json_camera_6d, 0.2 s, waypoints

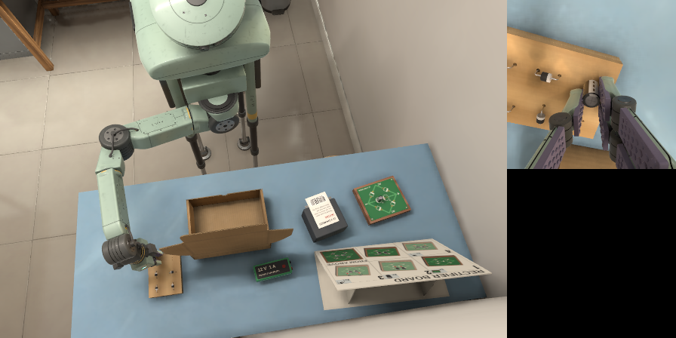R -328 303 1195, 15 35 93, -40 -84 38, 14. Base. Camera 1265, -2 -40 -92
{"arm": {"position": [-0.328, 0.303, 1.195], "rotation": [-0.906, 0.422, -0.015, -0.396, -0.838, 0.375], "gripper": 0.014}, "base": [0.000, 0.000, 0.000]}

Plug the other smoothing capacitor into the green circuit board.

{"arm": {"position": [-0.329, 0.296, 1.180], "rotation": [-0.906, 0.422, -0.015, -0.397, -0.838, 0.376], "gripper": 0.007}, "base": [0.000, 0.000, 0.000]}
